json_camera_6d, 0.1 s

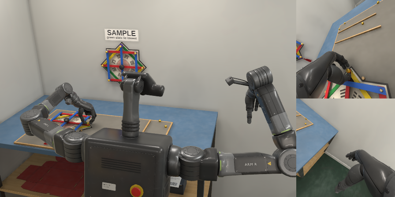R 412 65 1287, 2 92 39, 28 -38 88, 96, tips 15 -12 123, 21 106 124, 4 106 125, -13 107 122, -28 104 102. L -338 129 1772, 3 92 40, -97 12 -21, 20, tips 15 -29 125, 24 -64 125, 7 -64 125, -10 -40 65, -21 -39 59. Base. Camera 853, -3 -92 -39
{"right": {"position": [0.412, 0.065, 1.287], "rotation": [-0.960, -0.087, 0.265, 0.278, -0.382, 0.881], "gripper": 0.096, "thumb": [0.015, -0.012, 0.123], "index": [0.021, 0.106, 0.124], "middle": [0.004, 0.106, 0.125], "ring": [-0.013, 0.107, 0.122], "little": [-0.028, 0.104, 0.102]}, "left": {"position": [-0.338, 0.129, 1.772], "rotation": [0.235, 0.379, -0.895, -0.972, 0.116, -0.207], "gripper": 0.020, "thumb": [0.015, -0.029, 0.125], "index": [0.024, -0.064, 0.125], "middle": [0.007, -0.064, 0.125], "ring": [-0.010, -0.040, 0.065], "little": [-0.021, -0.039, 0.059]}, "base": [0.000, 0.000, 0.000]}

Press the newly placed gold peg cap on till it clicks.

{"right": {"position": [0.411, 0.065, 1.287], "rotation": [-0.960, -0.087, 0.265, 0.278, -0.382, 0.881], "gripper": 0.096, "thumb": [0.015, -0.012, 0.123], "index": [0.021, 0.106, 0.124], "middle": [0.004, 0.106, 0.125], "ring": [-0.013, 0.107, 0.122], "little": [-0.028, 0.104, 0.102]}, "left": {"position": [-0.338, 0.128, 1.771], "rotation": [0.235, 0.379, -0.895, -0.972, 0.115, -0.207], "gripper": 0.009, "thumb": [0.015, -0.035, 0.125], "index": [0.024, -0.059, 0.125], "middle": [0.007, -0.059, 0.125], "ring": [-0.010, -0.040, 0.066], "little": [-0.021, -0.039, 0.059]}, "base": [0.000, 0.000, 0.000]}
